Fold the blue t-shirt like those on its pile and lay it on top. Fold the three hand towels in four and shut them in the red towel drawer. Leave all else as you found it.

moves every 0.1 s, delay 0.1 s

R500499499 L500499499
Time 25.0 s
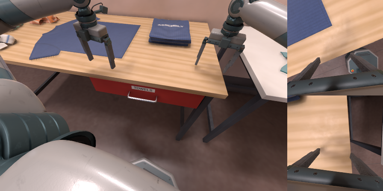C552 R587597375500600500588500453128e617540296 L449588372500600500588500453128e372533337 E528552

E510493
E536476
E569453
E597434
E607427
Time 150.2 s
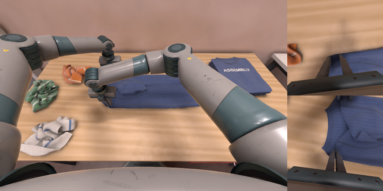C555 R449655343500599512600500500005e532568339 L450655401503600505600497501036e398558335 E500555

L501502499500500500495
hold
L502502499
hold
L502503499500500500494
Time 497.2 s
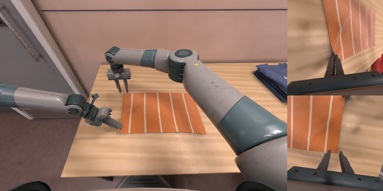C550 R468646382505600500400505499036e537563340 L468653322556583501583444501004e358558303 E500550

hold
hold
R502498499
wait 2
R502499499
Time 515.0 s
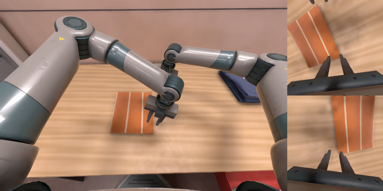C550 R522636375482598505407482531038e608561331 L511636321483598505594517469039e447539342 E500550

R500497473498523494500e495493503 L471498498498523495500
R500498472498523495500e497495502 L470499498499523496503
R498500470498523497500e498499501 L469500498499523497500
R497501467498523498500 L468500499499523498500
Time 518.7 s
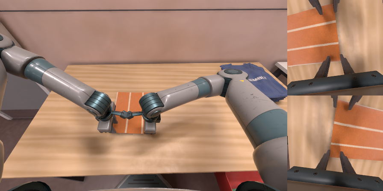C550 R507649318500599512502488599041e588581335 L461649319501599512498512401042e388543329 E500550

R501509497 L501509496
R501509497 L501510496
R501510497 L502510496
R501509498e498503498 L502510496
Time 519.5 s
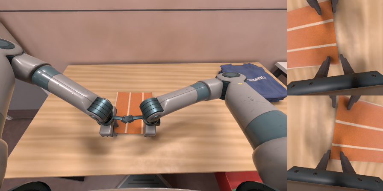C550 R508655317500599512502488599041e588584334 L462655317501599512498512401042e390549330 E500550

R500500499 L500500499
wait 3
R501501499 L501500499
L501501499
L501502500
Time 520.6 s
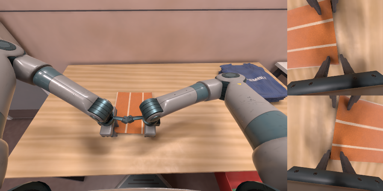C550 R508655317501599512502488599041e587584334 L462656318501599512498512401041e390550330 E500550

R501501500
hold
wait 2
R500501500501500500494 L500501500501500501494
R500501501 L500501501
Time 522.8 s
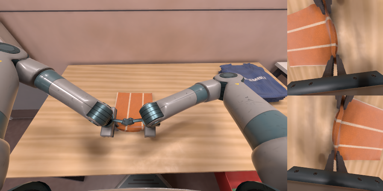C550 R508655321500597524502476597009e586584335 L462656322501597524497524403011e390552331 E500550

R501501500
hold
L500502500
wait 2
R500499500499500499500 L499499500499498501500
R501496501498499499500 L499496501498497501500
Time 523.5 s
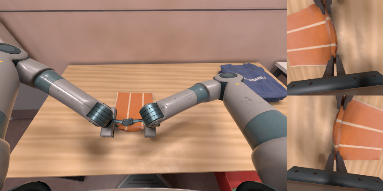C550 R508655322500597525502475597009e586584335 L462656322501597524497524403009e390553331 E500550

R500491502497499499500 L499491503497497501500
R500487503496500500500 L499486504496499501500
R500481504495500500500 L500480505496500500500
R501476506495501500500 L500475506496500500500
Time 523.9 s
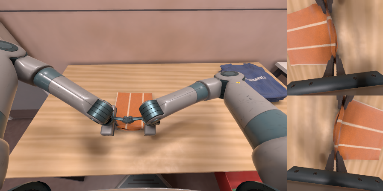C550 R508653322501598522501478598008e586582335 L462653322500598522500522402008e390550330 E500550

R501471508 L501471508497500500500
R501469510 L500469510
R501466513499500500500 L501466513
R501464515 L501463515499500500500e495464492
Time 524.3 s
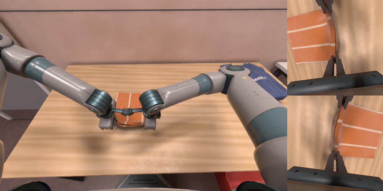C550 R508645324501598518502482598008e588576337 L462645325500598518499518402008e388541329 E500550

R501461518 L501460518e498462491
R501458520 L502458519
R502456522500499500500 L502457520
R502456522 L502456521500499500500
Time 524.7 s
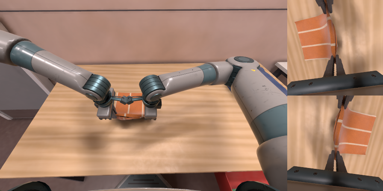C550 R508633330501598517502483598008e589567338 L462633330500598517499517402008e387529326 E500550

R502456522 L502456522
R503456522 L503456522
R504456524 L504456523
R506455525 L505456525e504473491
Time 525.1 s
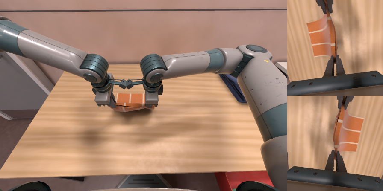C550 R508619338501598517501483598008e591557339 L463619338500598517500517402008e385519322 E500550

R507455526 L507455525
R508455525 L509455525500499501500
R510456523500499500500 L510455523
R511457520 L511457520
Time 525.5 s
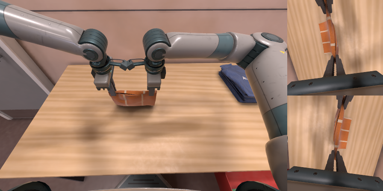C550 R510605346501599517501483599008e594547338 L464605346500598517500517402008e386510319 E500550

R512458516 L512459514
R512460510e509473494 L513460509
R514462505e511468492 L514462505e513481497
R516464503e514463489 L516464503e515481498
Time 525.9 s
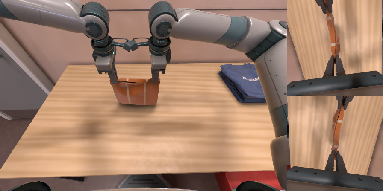C550 R513592352500599517500483599008e597539336 L468592352499599517501517401008e389504318 E500550

R517468502e515469489 L517468502e515483499
R516472501 L517472501e515486500
R514477500 L514478501
R512483499 L512483500
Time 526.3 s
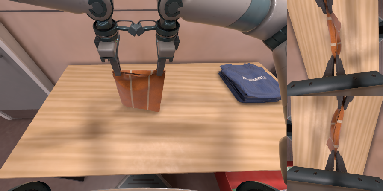C550 R518581353500598517500483598008e601529333 L473581353499598517501517402008e394498317 E500550

R507488499
L504494499
hold
R500499499
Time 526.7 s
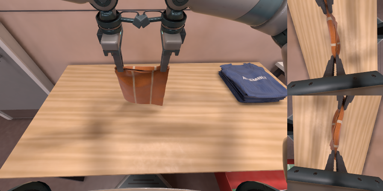C550 R521577353500598517500483598008e603526331 L476577353499598517501517402008e396496317 E500550

hold
hold
hold
hold
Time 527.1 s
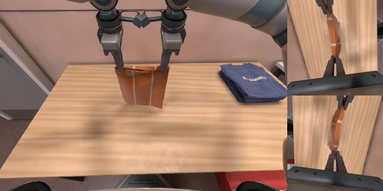C550 R521577353500598517500483598008e603526331 L476577353499598517501517402008e397495317 E500550

hold
hold
hold
B500500497
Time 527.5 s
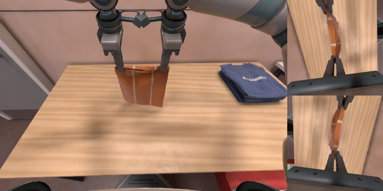C550 R521577353500598517500483598008e603526331 L476577353499598517501517402008e397495317 E500550

B500500491
B500500484
B500500476
B500500469
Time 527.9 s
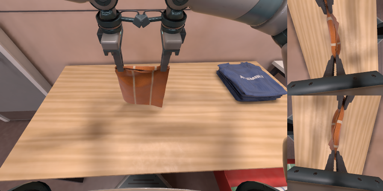C550 R521577353501598517500483598008e604526331 L476577353499598517501517402008e397495317 E500550

B500500462
B500500456
B500500449
R501499498500501500500 B501499443
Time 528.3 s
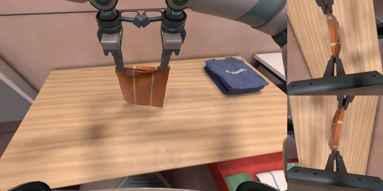C550 R521577353500599517499483599008e604526331 L476577353499598517501517402008e397495317 E500550

B501499438
B500499433
R501499499 B500500428
B500500423
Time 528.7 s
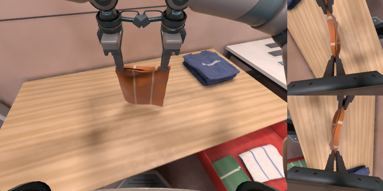C550 R521577353501599517500483599008e604526331 L476577353499598517501517402008e397495317 E500550

B500500420
B500499417
B501499415
B501499413
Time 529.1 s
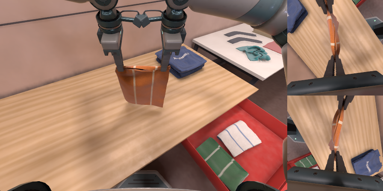C550 R521577353501599517500483599008e604526331 L476577353499598517501517402006e397495317 E500550

B500500411
B500500410
B500499411
B500499412
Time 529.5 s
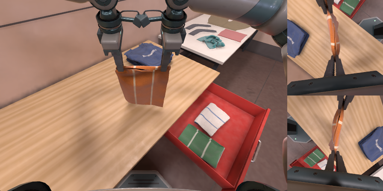C550 R521577353500599517500483599008e603526331 L476577353499599517501517401006e397495317 E500550

B500499413
B501500414
B501500416
B500500419
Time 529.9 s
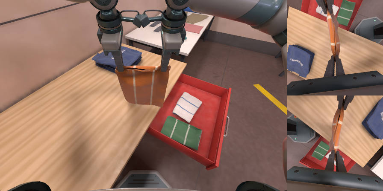C550 R521577353500599517500483599007e603526331 L476577353499598517501517402006e397495317 E500550

L499499498500501500490 B500499424
B500499428
B500499432
B500500437
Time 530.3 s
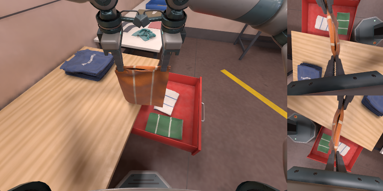C550 R521577353500599517500483599007e603526331 L476577353499599517501517401006e396495317 E500550

B501500443
B500500449
B500499455
B500500462
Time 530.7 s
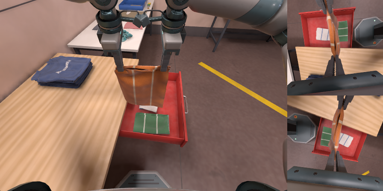C550 R521577353500599517500483599007e603526331 L476577353499599517501517401005e396495317 E500550

B501500469
B500500476
B500500483
B500500490
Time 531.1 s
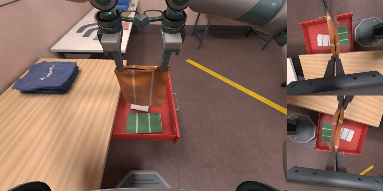C550 R521577353500599517500483599007e603526331 L476577353499599517501517401005e396495317 E500550

hold
hold
hold
hold
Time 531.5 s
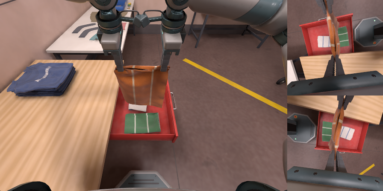C550 R521577353501599517500483599007e603526331 L476577353499599517501517401005e396496317 E500550

hold
hold
hold
hold
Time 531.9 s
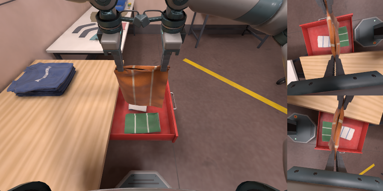C550 R521577353501599517500483599007e603526331 L476577353499599517501517401005e396496317 E500550

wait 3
R500501502 L500501502
R500503506501500501500 L499503506
R500506511 L499505510501500500500
R500508515 L498507513
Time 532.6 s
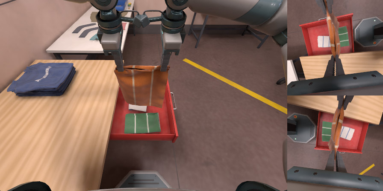C550 R521577354500598517500483598007e603526332 L476577354499599517501517401005e397496318 E500550

R500510517502499500500 L499510516502500500500
R499512519 L499513517502500500500
R499515521502499500500 L499515519502499500500
R499518522502499500500 L499517520502499500500
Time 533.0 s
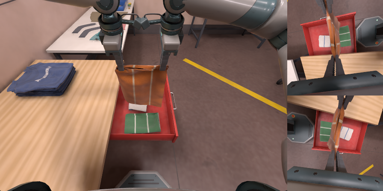C550 R521580360500598518499482598007e603529332 L476580359499598518501518402005e397499319 E500550

R499520522 L499520520502499500500
R499521521502499500500 L499522519e504514510
R499522520 L498523517502499500500e505514510
R499524518501499500500 L499524516e505514510
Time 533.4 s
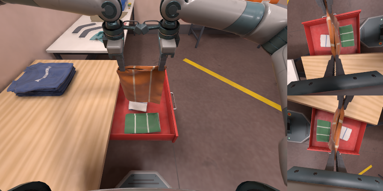C550 R521587367500598520497480598007e602534333 L475587366499598520503520402005e398503322 E500550

R499526517501499500500 L499526514501499500500e505517511
R500528516 L499528514e506518511
R500529513501499500500 L499529512
R500529510 L499529509
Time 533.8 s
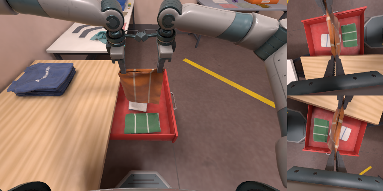C550 R521595373499598520496480598007e601539335 L475595371499598520504520402005e400508325 E500550

R500529503 L500529502501499500500
R500528497 L500528496
R500528489 L500528489
R501527484 L501527484
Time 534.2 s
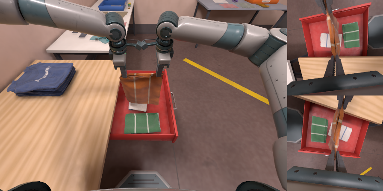C550 R520605375499598520495480598007e601545335 L475605373499598521505521402005e401513328 E500550

R501527480 L501526480500501500500
R501525479 L501525479499501500500e500510504
R501523477499500500500 L501523477498501500500
R501521476498500500500e504510498 L501522477
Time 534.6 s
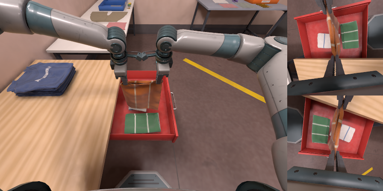C550 R521614370499598521495479598007e603550334 L475614368499598521505521402005e400517329 E500550

R502520474497500500500 L501521475497500500500
R502520473496501500500 L501520474497500500500
R501520473496501500500 L501519474496501500500
R501520474496501500500 L501520473496501500500
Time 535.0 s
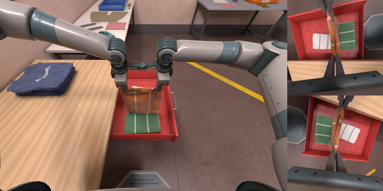C550 R521621362499598518495482598007e605553334 L476621360499598518505518402005e400520330 E500550

R501520474496500500500 L500520473496501500500
R501520473496500500500 L500520473496500500500
R501519473 L501519473496500500500
R501518473497501500500 L501519473496500500500e504511505
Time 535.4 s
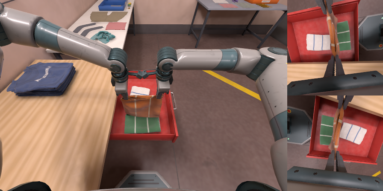C550 R521627354499599514496486599007e606558333 L476627352499599514504514401005e400524332 E500550

R502518473496500500500 L501519473
R502518473496500500500 L501519473497501500500
R502519473496500500500 L501518473496501500500
R501519473496500499500 L501518473496501500500
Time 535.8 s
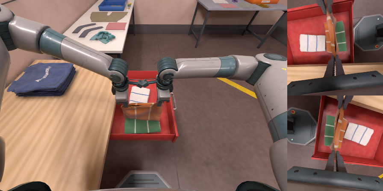C550 R522634346499599511496489599007e607563332 L476634344499599511504511401005e402528333 E500550

R501518473496500499500 L501518473496500500500
R501518472496500499500 L500518473496500500500
R501517472497500500500 L500518472
R501518472497500500500 L501518472497500500500
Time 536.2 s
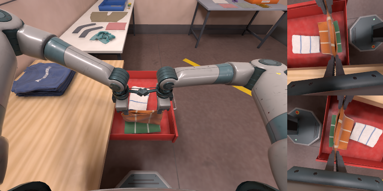C550 R522640338500600507496493600007e607568331 L477640336499600507504507400005e403533335 E500550

R501518473497500500500 L501517472497500500500
R501517473497500500500 L501517473497500500500e505515504
R501515475497500500500 L501516475497500500500e505513504
R501514477497500500500 L501515476497500500500
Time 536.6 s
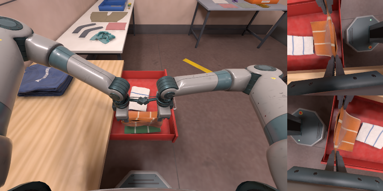C550 R522646329500600504496496600007e607573330 L477646327500600504504504400005e404538336 E500550

R501512479 L501512479
R501511481497500500500 L501510481497500500500
R501508484 L500508484
R501506487 L500507487
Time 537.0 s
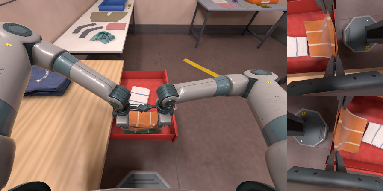C550 R523651323500600502496498600007e607577329 L477651321500600502504502400005e406542337 E500550

R501504491
hold
hold
hold
